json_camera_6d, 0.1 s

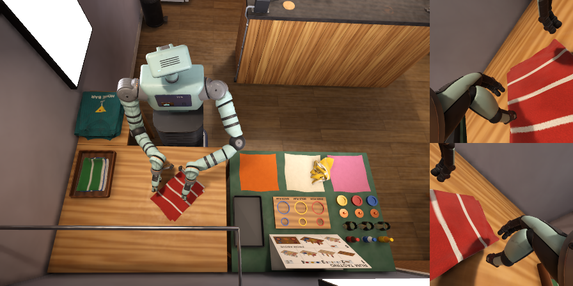R -339 255 1396, -5 44 90, -29 85 -43, 44, tips 12 11 104, 18 68 105, 3 68 105. L -170 299 1390, -4 43 90, 29 -86 42, 44, tips 13 -11 104, 18 -68 105, 3 -68 105. Base. Camera 1495, 4 -37 -93
{"right": {"position": [-0.339, 0.255, 1.396], "rotation": [0.957, 0.278, -0.083, -0.286, 0.854, -0.434], "gripper": 0.044, "thumb": [0.012, 0.011, 0.104], "index": [0.018, 0.068, 0.105], "middle": [0.003, 0.068, 0.105]}, "left": {"position": [-0.170, 0.299, 1.390], "rotation": [-0.956, -0.279, 0.088, 0.290, -0.858, 0.425], "gripper": 0.044, "thumb": [0.013, -0.011, 0.104], "index": [0.018, -0.068, 0.105], "middle": [0.003, -0.068, 0.105]}, "base": [0.000, 0.000, 0.000]}

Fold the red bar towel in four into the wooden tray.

{"right": {"position": [-0.328, 0.254, 1.406], "rotation": [0.911, 0.394, -0.125, -0.409, 0.820, -0.400], "gripper": 0.045, "thumb": [0.012, 0.011, 0.104], "index": [0.018, 0.067, 0.105], "middle": [0.003, 0.068, 0.105]}, "left": {"position": [-0.171, 0.316, 1.392], "rotation": [-0.910, -0.392, 0.136, 0.413, -0.821, 0.395], "gripper": 0.045, "thumb": [0.013, -0.011, 0.104], "index": [0.018, -0.068, 0.105], "middle": [0.003, -0.068, 0.105]}, "base": [0.000, 0.000, 0.000]}
